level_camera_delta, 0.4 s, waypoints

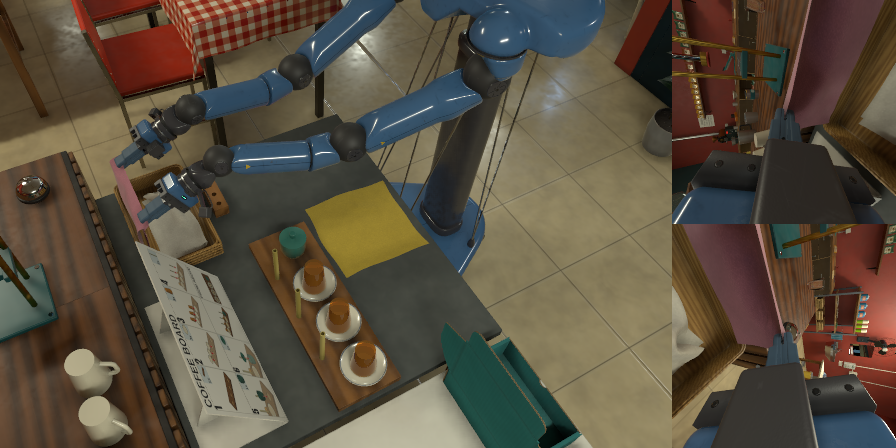R -513 1146 1027, -79 44 -42, -39 -90 -20, 2. L -421 1146 854, -79 44 -43, 38 90 21, 2. Base. Camera 2130, 2 81 59, 100 -3 0

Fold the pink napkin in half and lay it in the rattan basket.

R500498500500500499498 L500499500500500499498 B500500500
